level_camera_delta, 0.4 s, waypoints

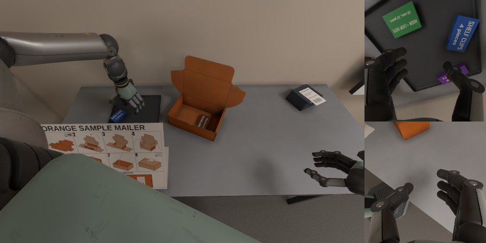R 444 513 183, -46 67 58, 79 0 62, 44, tips 0 -31 145, 23 30 147, 0 30 146, -23 30 146. L -252 593 517, 2 100 1, -88 1 47, 67, tips 0 43 145, 23 -42 146, 0 -42 147, -23 -41 147. Base. Head 24 54. Camera 692, 0 81 58, 100 0 0

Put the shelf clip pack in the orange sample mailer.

R500500500500500500501t500499500i500501500m500500500r500501500 L415505509499502500501i500500500m500500500r500500500 E499500
